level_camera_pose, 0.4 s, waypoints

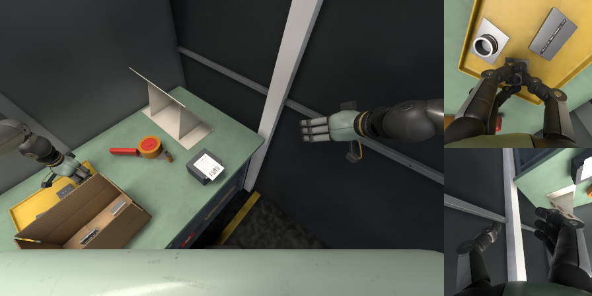R 294 417 369, -24 75 61, -94 -4 -33, 59, tips 0 -40 145, 23 37 146, 0 37 146, -23 38 146. L -616 711 334, 0 100 0, -97 0 24, 20, tips 0 15 143, 23 5 143, 0 -23 147, -23 0 143. Base. Head 0 55. Camera 746, 0 82 57, 100 0 0
R574604342476575561406496467059t500500500i500500500m500500500r500500500 L346678333500600500403500524020t500500500i500500500m500500500r500500500 B500500500 E500500

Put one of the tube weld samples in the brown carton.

Rr500500501 L346673333500600500403500524004t500476488i500510495m500528489r500509495
